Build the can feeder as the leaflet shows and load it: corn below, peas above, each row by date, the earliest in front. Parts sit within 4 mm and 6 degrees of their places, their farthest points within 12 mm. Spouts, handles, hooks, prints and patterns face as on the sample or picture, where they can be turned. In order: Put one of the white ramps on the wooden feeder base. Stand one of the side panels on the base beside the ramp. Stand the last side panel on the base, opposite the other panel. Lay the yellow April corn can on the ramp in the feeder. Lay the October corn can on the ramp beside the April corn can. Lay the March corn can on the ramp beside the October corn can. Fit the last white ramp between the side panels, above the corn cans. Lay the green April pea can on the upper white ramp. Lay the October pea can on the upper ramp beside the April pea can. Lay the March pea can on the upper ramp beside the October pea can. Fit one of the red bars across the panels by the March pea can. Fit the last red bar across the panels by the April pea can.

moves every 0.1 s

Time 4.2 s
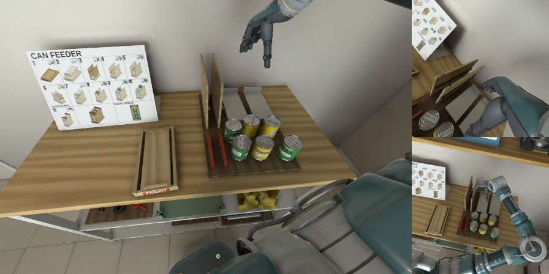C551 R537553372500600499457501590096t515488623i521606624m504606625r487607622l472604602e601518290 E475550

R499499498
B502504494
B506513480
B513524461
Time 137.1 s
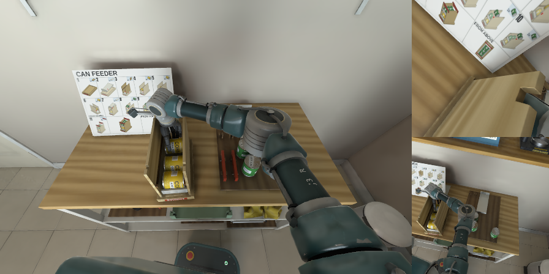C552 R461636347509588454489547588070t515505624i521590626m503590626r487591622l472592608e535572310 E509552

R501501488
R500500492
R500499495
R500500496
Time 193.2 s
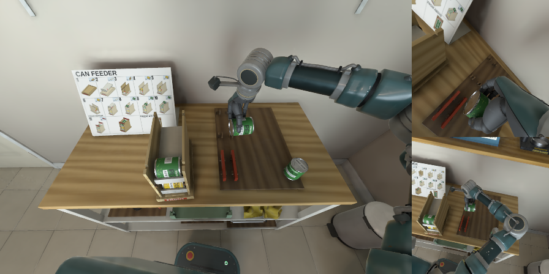C552 R524604346510591461486540590057t516510624i521582626m504582625r488581621l473577609e590541294 E509552

R447466487498502499500t500539490e466478518
R447468486498502499500
R446470485498502500500
R445474483498502500500
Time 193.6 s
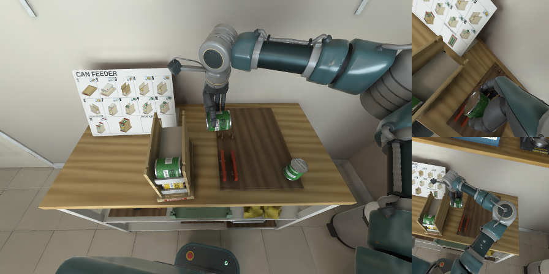C552 R502591340510590458489543590057t515510624i521582626m504582625r488581621l473577609e575533301 E509552

R444478483498502500500
R443486482498501500500e454489511
R443494482497501501500e453493510
R448500484497502502500
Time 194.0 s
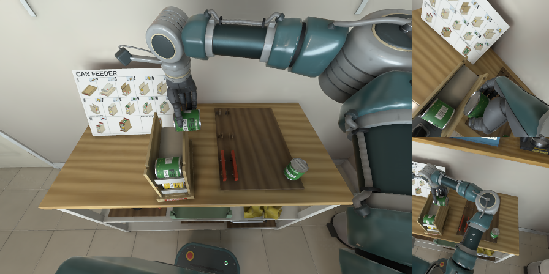C552 R478585333509589455491545589057t515510624i521582626m504582625r488581621l473577609e556528306 E509552

R457506486498502502500
R470507490498502502500
R482505493
R492503496
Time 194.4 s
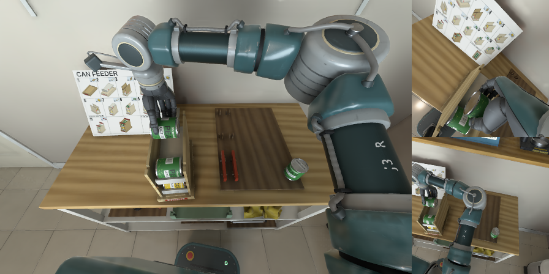C552 R464587329506588453492548588057t515510624i521582626m504582625r488581621l473577609e545530308 E509552

hold
hold
hold
hold
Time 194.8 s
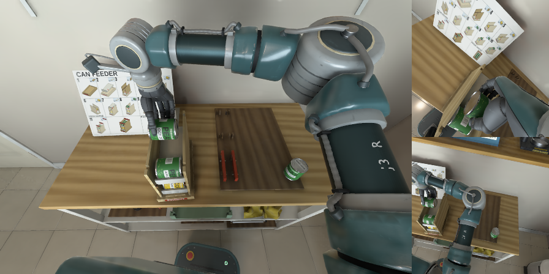C552 R463588329506588453492548588057t515510624i521582626m504582625r488581621l473577609e545531308 E509552

hold
Rt499539490m501487497r500494500
hold
R501500499
hold
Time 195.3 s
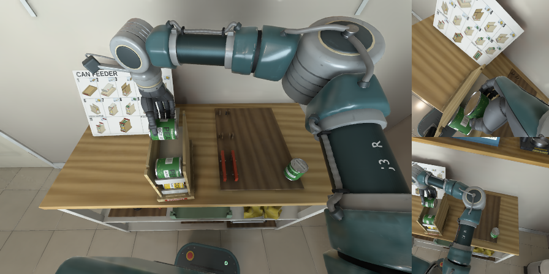C552 R464588329506588453492548588057t513510624i521582626m505582625r487582622l473577609e545531308 E509552

R500499499
R499499499t502539491
R499503498
R499509498501499498500
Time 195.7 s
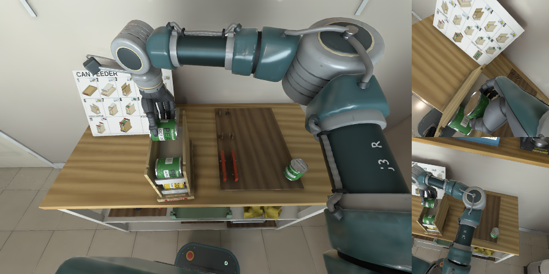C552 R464589328506588453492548588057t513510624i521582626m505582625r487582622l473577609e545531308 E509552

R499519498e498516504
R499528498501499498500t503540491e499526506
R499534498e499535507
R500535498e499535506
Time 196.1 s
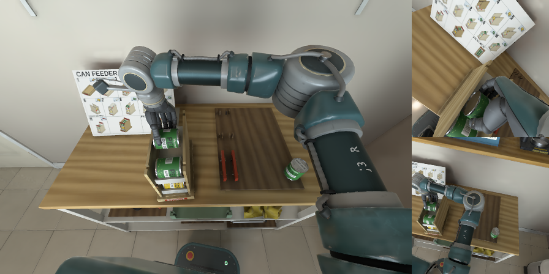C552 R463601328508588454492547588057t514510624i521582626m505582625r487582622l473577609e544540311 E509552

R500531497e501532504
R500524497e502527502
R500518497e501519501
R500513498e498512501
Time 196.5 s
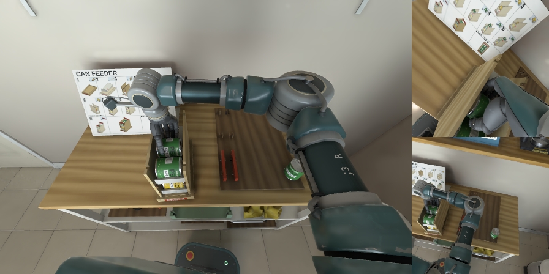C552 R464611327508588454492547588057t514510624i521582626m505582625r487582622l473577609e545552312 E509552

R500507499t504540491
R499505498
hold
hold
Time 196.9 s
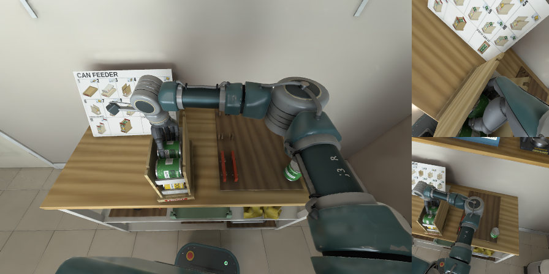C552 R463614327508588454492547588057t515509624i521582626m505582625r487581622l473577609e544555312 E509552

hold
R500501499t501521498i500488499m500494499r500497500
Rt499500500i500500501m500500501r500501500
Rt500499500i500501500m500501500l500501500
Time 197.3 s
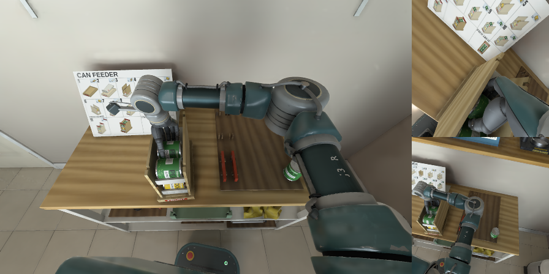C552 R464614327508588454492547588060t515507625i521582626m505582626r487581622l473577609e545555312 E509552

Rt500499500i500502500m500502500r500502500l500502500
Rt500499500i500502500m500502500r500503500l500503500
Rt500499500i500503500m500503500r500503500l500504500
Rt500494500i500508500m500508500r500508500l500512499
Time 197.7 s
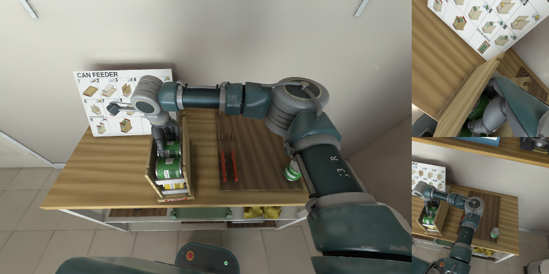C552 R464614327508588454492547588066t515505624i521585626m505585625r487585622l473582609e545555312 E509552

Ri500505500m500506500r500506500l500511499
Rt500498500m500503500
Rt500502500
Rl500499500
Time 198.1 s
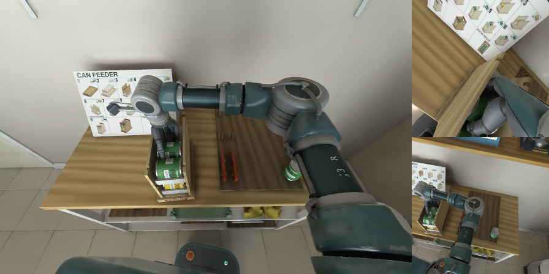C552 R464614327508588454492547588073t515502624i521590626m505590625r487590622l473592608e545555312 E509552

Rt500502500l500499500
Rl500501500
hold
Rt500502500
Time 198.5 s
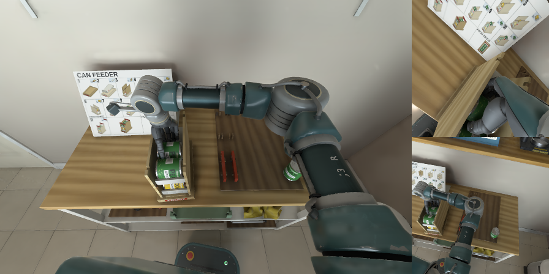C552 R464614327508588454492547588072t515503624i521590626m505590625r487590622l472592608e545555312 E509552

R499498499t499502500
R499496499
R500494500
R500490501i500500499
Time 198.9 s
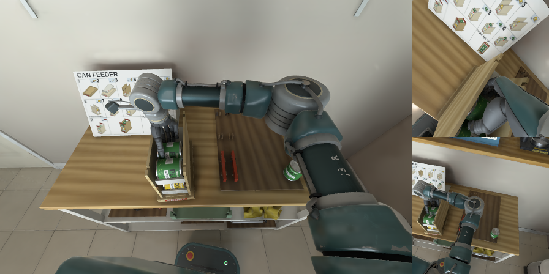C552 R463613327508588454492547588071t515504624i521590626m505590625r487590622l473592608e545554312 E509552

R500483502
R500474502
R500465500
R504460496501499499500
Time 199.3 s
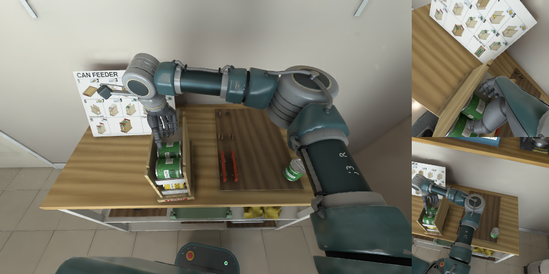C552 R464602328508588454492547588070t515504624i521590625m505590625r487590622l473592608e544549312 E509552

R511459492502498498500
R523465490504496497500e521476495
R536474490505495496500e532479493
R548486491506495495500e541487491
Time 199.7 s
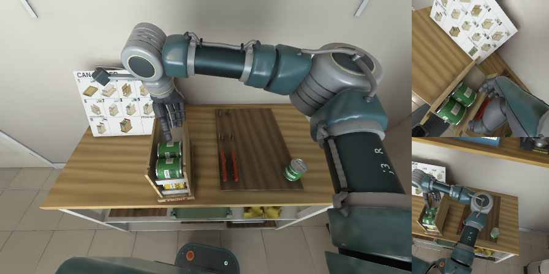C552 R476587325515591461489541590070t515504624i521590625m505590625r487590622l473592608e553539310 E509552

R556496493506495495500e548494488
R560504495506495494500
R561509497506496494500
R560512497506496494500
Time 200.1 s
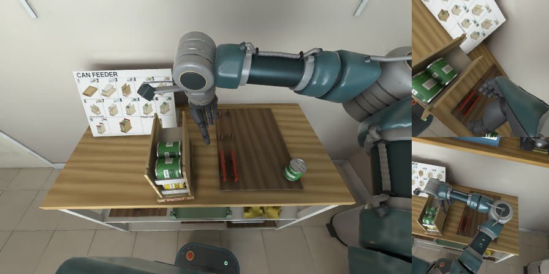C552 R502589324525592471486534593070t515504624i521590625m505590625r487590622l473592608e574538303 E509552

R560514498506497493500
R559516498507499493500e547504471
R559517498507500493500
R558518498507500492500
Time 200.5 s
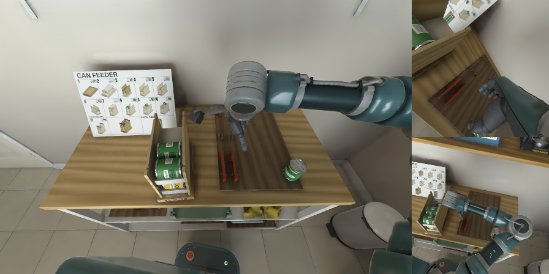C552 R528596324534592480487526596070t515504624i521590625m505590625r487590622l473592608e594541291 E509552

R558519498507500492500
R558520498507502492500
R558521497507503491500e532512460
R557522497508503490500e530512458
